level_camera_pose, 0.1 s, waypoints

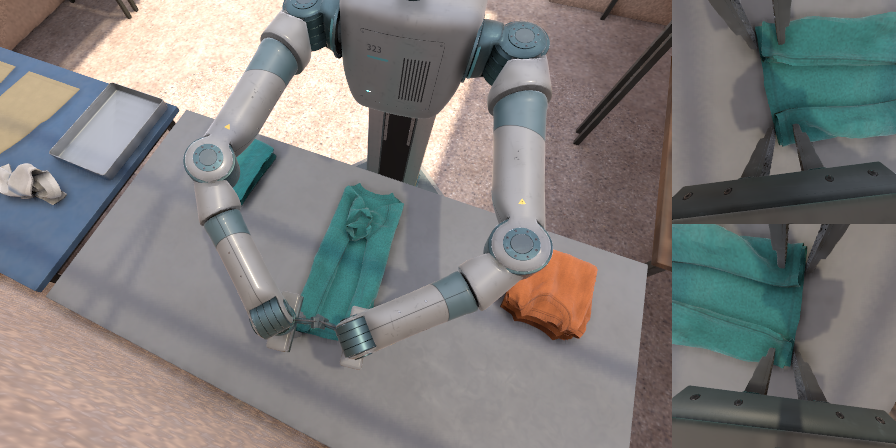R -158 963 131, 5 100 7, -23 8 -97, 33. L -4 964 97, -1 100 9, 24 -8 97, 33. Base. Camera 979, -5 91 40, 100 6 0
R460741283505600507477508403033 L499741274499600509524492597033 B500500500

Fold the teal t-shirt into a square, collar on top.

R461741284506600508477509403026 L499741275499600509524492597026
